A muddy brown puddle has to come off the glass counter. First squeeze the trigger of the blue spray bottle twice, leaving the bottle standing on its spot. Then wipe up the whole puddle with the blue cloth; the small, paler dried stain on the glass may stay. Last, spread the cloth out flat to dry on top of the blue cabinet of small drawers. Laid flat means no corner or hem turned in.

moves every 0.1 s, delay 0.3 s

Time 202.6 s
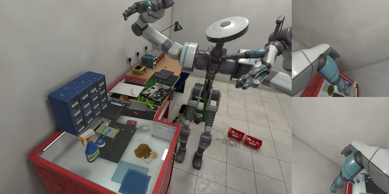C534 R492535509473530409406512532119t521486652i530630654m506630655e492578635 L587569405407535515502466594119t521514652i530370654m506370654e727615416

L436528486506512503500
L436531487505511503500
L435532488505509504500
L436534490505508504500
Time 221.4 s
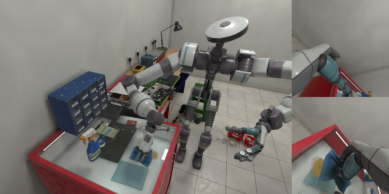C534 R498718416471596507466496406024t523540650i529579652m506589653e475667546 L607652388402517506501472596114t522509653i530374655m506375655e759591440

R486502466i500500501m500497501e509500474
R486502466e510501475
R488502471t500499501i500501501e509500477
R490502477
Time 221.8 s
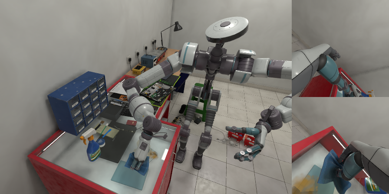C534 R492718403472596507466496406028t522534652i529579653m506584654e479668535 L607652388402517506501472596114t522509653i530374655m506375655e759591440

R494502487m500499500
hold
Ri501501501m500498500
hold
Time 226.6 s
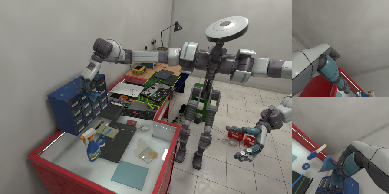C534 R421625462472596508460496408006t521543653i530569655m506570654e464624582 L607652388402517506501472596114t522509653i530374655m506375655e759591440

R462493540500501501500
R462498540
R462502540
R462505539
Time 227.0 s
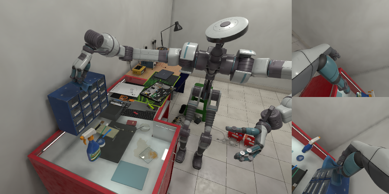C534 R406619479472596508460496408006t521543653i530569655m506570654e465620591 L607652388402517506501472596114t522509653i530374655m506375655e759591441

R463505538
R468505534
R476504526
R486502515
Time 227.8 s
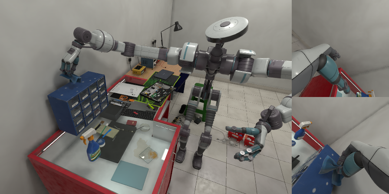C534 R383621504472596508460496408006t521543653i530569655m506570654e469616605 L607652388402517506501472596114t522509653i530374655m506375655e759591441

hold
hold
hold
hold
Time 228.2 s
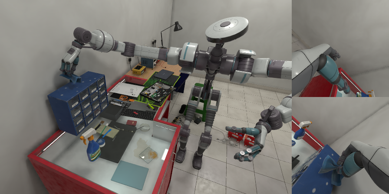C534 R383621504471595508460496409006t521543653i530569655m506570654e469616605 L607652388402517506501472596114t522509653i530374655m506375655e759591440

hold
hold
hold
hold
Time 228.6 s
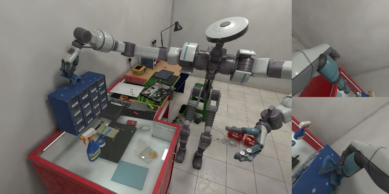C534 R383621503471595508460496409006t521543653i530569655m506570654e469616605 L607652388402517506501472596114t522509653i530374655m506375655e759591440

hold
hold
hold
hold
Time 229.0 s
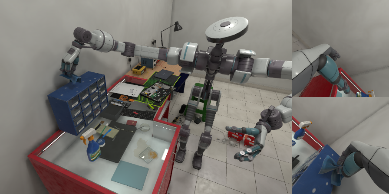C534 R383621503471595508460496409006t521543653i530569655m506570654e469616605 L607652388402517506501472596114t522509653i530374655m506375655e759591440

hold
hold
hold
hold
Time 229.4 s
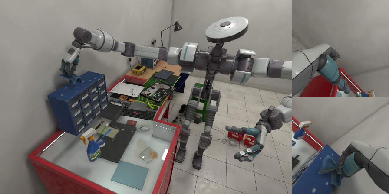C534 R383621503471595508460496409006t521543653i530569655m506570654e469616605 L607652388402517506501472596114t522509653i530374655m506375655e759591440

hold
hold
hold
hold
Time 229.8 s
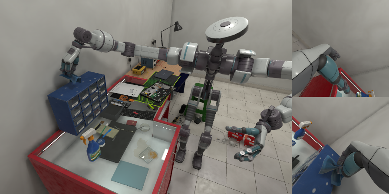C534 R383621503471595508460496409006t521543653i530569655m506570654e469616605 L607652388402517506501472596114t522509653i530374655m506375655e759591440

hold
hold
R501507497
R501514494
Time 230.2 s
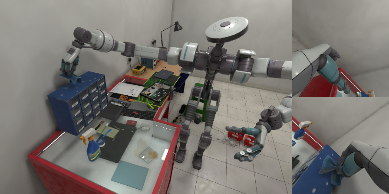C534 R383621503471595508460496409006t521543653i530569655m506570654e469616605 L607652388402517506501472596114t522509653i530374655m506375655e759591440

R498519488
R494518482
R492518477
R491517477
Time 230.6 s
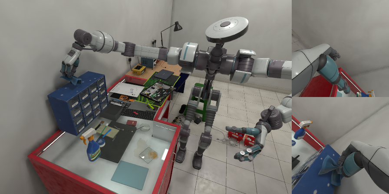C534 R383625502471595508460496409006t521543653i530569655m506570654e469616605 L607652388402517506501472596114t522509653i530374655m506375655e759591440

R492518482
R495520488
R498522496
R500521501
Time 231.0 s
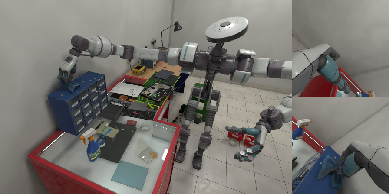C534 R380632493472596508460496409006t521543653i530569655m506570654e467620599 L607652388402517506501472596114t522509653i530374655m506375655e759591440

R501518503
R501514502
R501508501
hold
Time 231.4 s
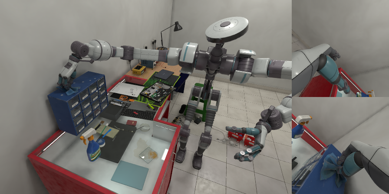C534 R379640492471595508460496409006t521543653i530569655m506570654e467621598 L607652388402517506501472596114t522509653i530374655m506375655e759591441

hold
R499503500
hold
R499503501t501498501i500502500m500502501
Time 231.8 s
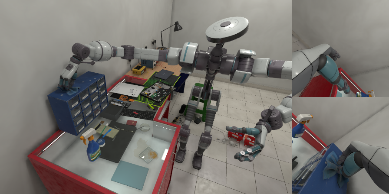C534 R379642492471595508460496409005t520544653i530569655m506570654e467621600 L607652388402517506501472596114t522509653i530374655m506375655e759591440

R500503502t501489501i500512501m499512502
Rt501478501i500524500m500523501
R500503503t501475500i500525499m500523499
R500503503t502476500i500521498m500516499
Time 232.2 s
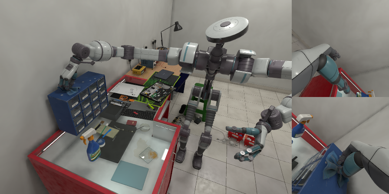C534 R379642492471595508460496409006t520544653i530570655m506571654e467621600 L607652388402517506501472596114t522509653i530374655m506375655e759591440

R501503504t503481499i500510499
R501503503t503485500i500502500m500503500
R501502503t503488500
R501502503
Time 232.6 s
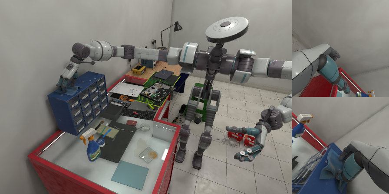C534 R379642493471595508460496409053t520523653i530597654m506595654e468620601 L607652388402517506501472596114t522509653i530374655m506375655e759591440

R501503504t503494500
R500503504t502500501i500499500
R500503504t502513500i500493499m500497499
R500503503t502523499i500488499m500493499
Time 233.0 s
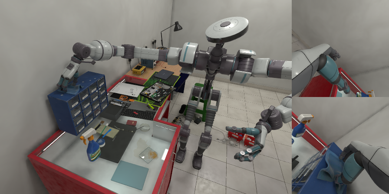C534 R380642494471595508460496409064t521513652i530597654m506597654e468620602 L607652388402517506501472596114t522509653i530374655m506375655e759591440

R500503503t502526497i500486498m500492499
R500503502t502518498m500493500
R501502502t501507499i500495500m500494500
R501501502t500499501i500499501
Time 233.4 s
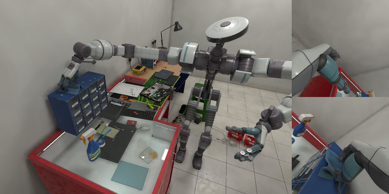C534 R381642495471595509460496409044t521527652i530589654m506593653e468619604 L608652388402517506501472596114t522509653i530374655m506375655e759591440

R501501502t500496501m500497500
Rt500495502m500498501
R500501501t500495502
Rt500495502i500501501
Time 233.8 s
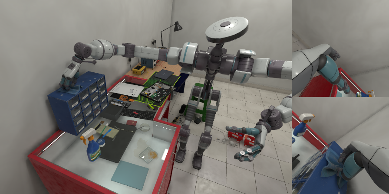C534 R381643496471595508460496409025t521538651i529582653m506586653e469618605 L607652388402517506501472596114t522509653i530374655m506375655e759591441

Ri500500501m500498500
hold
R499502501501500499500
R498501499507500497500
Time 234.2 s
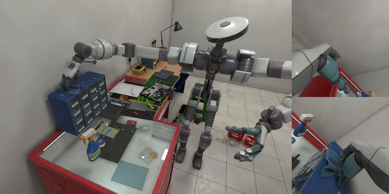C534 R381642497471595508460496409027t521536652i529583654m506584654e469618606 L607652388402517506501472596114t522509653i530374655m506375655e759591441

R497500497513500494500t501495501i500502500m500502500e489512462
R497500493517500493500
R496498491518500493500i500503500m500502500
R494499488518500493500
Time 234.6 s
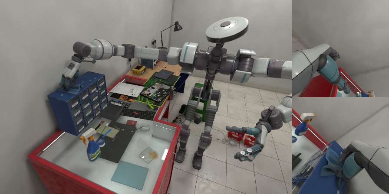C534 R381642497474596513460502408028t521535652i529582655m506583654e468619603 L608652389402517506501473596114t522509653i530374655m506375655e759591441

R492498485518500493500t500499500i501504501
R490499481517501493500i501504501
R489499477515501494500i501505501
R489499477510500497500
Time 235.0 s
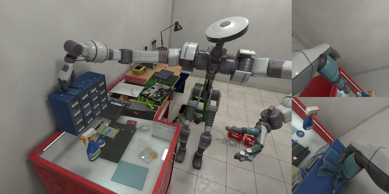C534 R379641495484592534462526411032t522531653i529583654m506585654e464623582 L607652388402517506501472596114t522509653i530374655m506375655e759591440

R489500479i500506501
R491500485
R493500489i500506501
R495501493
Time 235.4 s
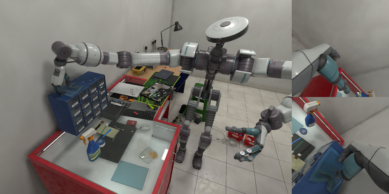C534 R375640487491587549464543417033t522531653i530584654m506585654e464620555 L607652388402517506501472596114t522509653i530374655m506375655e759591440

Ri500504501
hold
hold
hold
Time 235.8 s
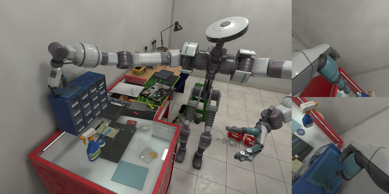C534 R373640483491586549464543417034t522531653i530585654m506585654e465617546 L607652388402517506501472596114t522509653i530374655m506375655e759591440

R499496499494500503500t500496500i500509501m500504500
R499492499487500506500t500492500i500513501m500508500
R502491505482500507500t500489500i500517500m500511500
R506492511481500507500t500490500i500509499m500510500
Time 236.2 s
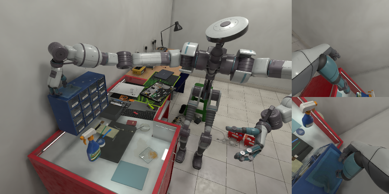C534 R373640483490587549464543417034t522531653i530585655m506585654e465617546 L607652388402517506501472596114t522509653i530374655m506375655e759591440

R509495515481500507500i500501499
R512497516482500508500
R513500516482499507500i500497500
R512501516481499507500
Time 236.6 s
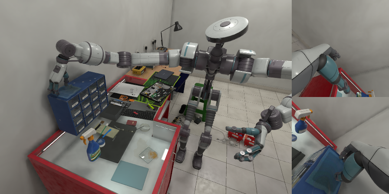C534 R374637484480594529460519410059t521520653i530602655m506597654e463623564 L607652388402517506501472596114t522509653i530374655m506375655e759591441

R510503515481499506500
R509505512481500507500
R507508509481500507500
R505510508482499506500e518469545
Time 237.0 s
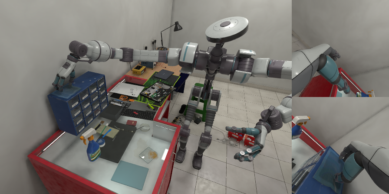C534 R378638489469595506460493409060t521518653i530598655m506598654e466624593 L607652388402517506501472596114t522509653i530374655m506375655e759591440

R504507508488499503500
R504503509
R506503513
R509503520
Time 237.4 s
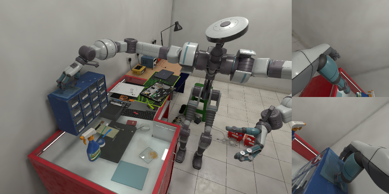C534 R380640491460590484462468413060t521518653i530598655m506598654e473611615 L607652388402517506501472596114t522509653i530374655m506375655e759591441

R512502528t501495501
R514501531t501493501
R514501532t501492501
R513502530t501492501
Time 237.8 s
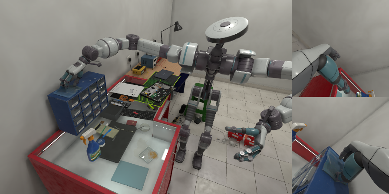C534 R383640497460590482462466414055t521523652i530598655m506598654e477605622 L607652388402517506501472596114t522509653i530374655m506375655e759591440

R512503527
R510503522t502492500
R507502517
R504503511
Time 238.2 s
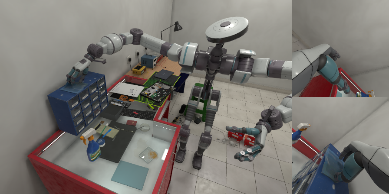C534 R388640509460590482462465414058t521520653i530598655m506598654e484596633 L607652388402517506501472596114t522509653i530374655m506375655e759591441

Rt502492500
hold
R500503501500500500500
R500503501
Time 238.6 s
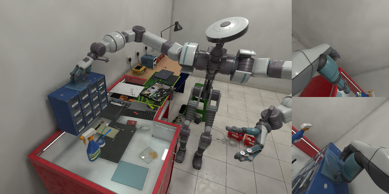C534 R391640515460590482462466414060t521518653i530598655m506598654e489592638 L607652388402517506501472596114t522509653i530374655m506375655e759591441

Rt501493501
hold
R499499501
R497493501e499505501
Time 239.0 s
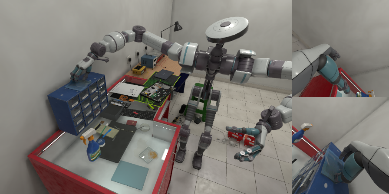C534 R391640515460590482462466414060t521518653i530598655m506598654e489592638 L607652388402517506501472596114t522509653i530374655m506375655e759591440

R487489502
R474490502t501498500
R469498502t500504499
R474505501t499506499
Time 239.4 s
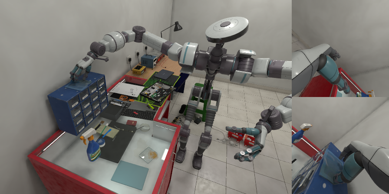C534 R390638515460590482462466414065t522513654i530598655m506598654e489592638 L607652388402517506501472596114t522509653i530374655m506375655e759591441

R484509501
R493510502
R499508504
R503505506
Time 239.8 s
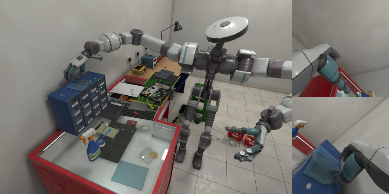C534 R380638516461590482462466414062t522516653i530598655m506598654e485598634 L607652388402517506501472596114t522509653i530374655m506375655e759591440

R504503510
R505502513
R504501515t501497501
R504501514t501496501
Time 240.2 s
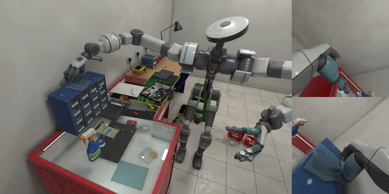C534 R379640518460590482462466414058t521520653i530598655m506598654e485598634 L607652388402517506501472596114t522509653i530374655m506375655e759591440

R503502509t501495501
hold
R500502501t501495500
Rt501494500
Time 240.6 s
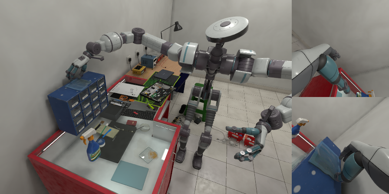C534 R381640523460590482462465414058t521520653i530598655m506598654e488596638 L607652388402517506501472596114t522509653i530374655m506375655e759591440

hold
R500500501t502493501i500501500m500501500
R499490501t502489500i500505500m500504500
R501478500t502492500i500502500m500501500
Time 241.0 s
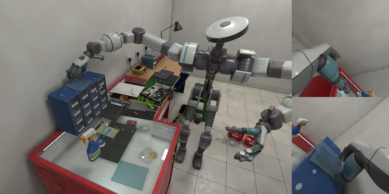C534 R381640523460590482462466414059t521519653i530598655m506598654e489596639 L607652388402517506501472596114t522509653i530374655m506375655e759591440

R509467495t501493500i500504500m500504500
R521464490t499500500
R535470484t499499500i500506500m500506500
R545479480t499501500i500503500m500503500
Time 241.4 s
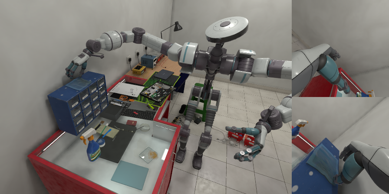C534 R382635523460590482462466414070t523510653i530601655m506601654e489596639 L607652388402517506501472596114t522509653i530374655m506375655e759591440

R550485478t499497500i500505500m500506500
R550488478t500499500i500502500m500502500e511485507
R545490480t500496500i500505500m500505500
R536492484t500495500i500506500m500505500
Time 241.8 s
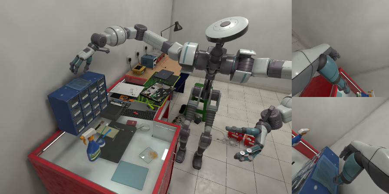C534 R396624517460590482462466414076t522509653i530606655m506606654e492589641 L607652388402517506501472596114t522509653i530374655m506375655e759591440

R521495491i500505500
Rm500503500
hold
hold
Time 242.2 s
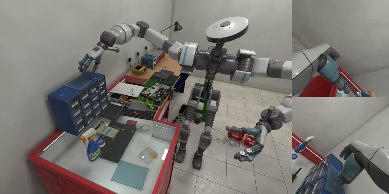C534 R413620510459590482462466414086t521505653i530612655m506611654e496584643 L607652388402517506501472596114t522509653i530374655m506375655e759591440

hold
hold
hold
hold
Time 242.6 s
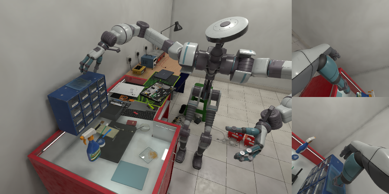C534 R413620509460590482462466414090t521503653i530613655m506613654e496583643 L607652388402517506501472596114t522509653i530374655m506375655e759591441

hold
hold
hold
hold
